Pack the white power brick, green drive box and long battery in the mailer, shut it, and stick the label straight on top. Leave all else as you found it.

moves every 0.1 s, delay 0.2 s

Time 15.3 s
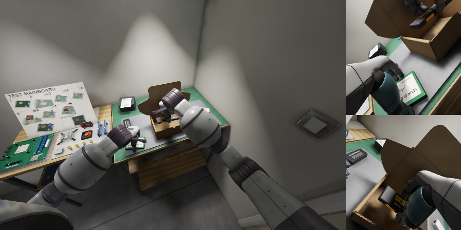C544 R492642389511599504464500593043t521526653i530589655m506589654e576631295 L440666358491600500507501400088t521496654i530388655m506387654e368633249

R500502501 Lt500492500i500507500m500505500
R500512503 Lt501485499i500511500m500507499
R500523505 Lt501482499i500513500m500507499
R500531505 Lt501479498i500516499m500509499
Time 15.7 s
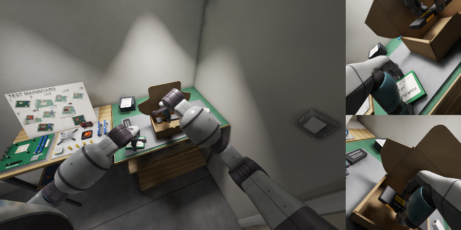C544 R492643390511599504464500593043t521526653i530589655m506589654e576631295 L440666358491600500507501400079t521491653i530392655m506391654e368633249

R500533503 Li500517499m500510499
R500534501 Lt501479498
R500532500
R500525499
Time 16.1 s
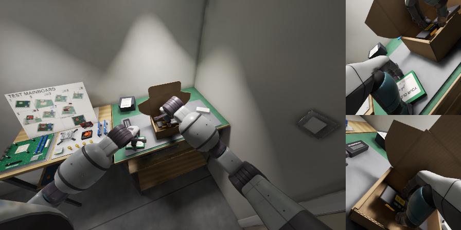C544 R492656391512599504464501593043t521526653i530589655m506589654e575634291 L440666358491600500507501400076t522489653i530394654m506393654e368633249

R500516500t500515497i500490498m500495499
R500507500t500504500i500497500m500499500
Rt500499500i500501500m500501500
hold
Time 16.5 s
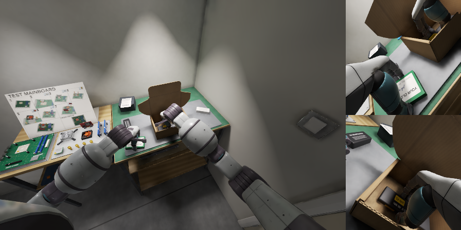C544 R492666391512599504464500593043t521526653i530589654m506589654e575637287 L440666358491600500507501400075t522489653i530394654m506393654e368633249

R500502500i500501500m500501500
Rt500499500i500501500m500501500
Rt500497500i500504500m500504500
Rt500496500i500505500
Ri500506500m500502500
Rt500499500i500506500
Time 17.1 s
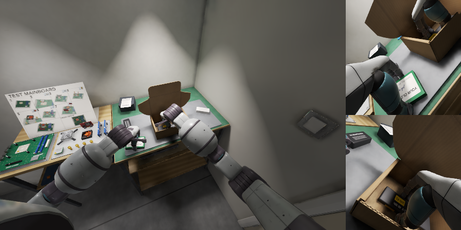C544 R492666391511599505464500593048t521523653i530590654m506592654e575638287 L440666358491600500507501400075t522489653i530394654m506393654e368633249

L500498500
L500490500
Ri501503501 L499481501
L499478501
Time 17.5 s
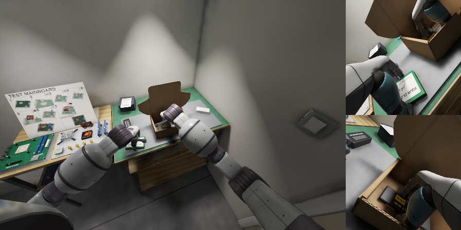C544 R492666391511599505464500593053t521521653i530594654m506594654e575638287 L440666358491600500507501400075t522489653i530394654m506393654e368633249

L500481501
L500489501
L500496501
Ri500501500
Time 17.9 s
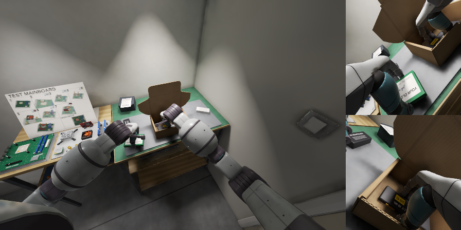C544 R492666391511599505464500593054t521521653i530596655m506594654e575638287 L440658358491600500507501400075t522489653i530394654m506393654e367632252

hold
R500498500 L501497501500501500500
R500486499i500501500 L504488503500505500500
R501471500500501500500i500499500 L507479506500510500500
R505458501500502500500e504487514 L511476509500514500500
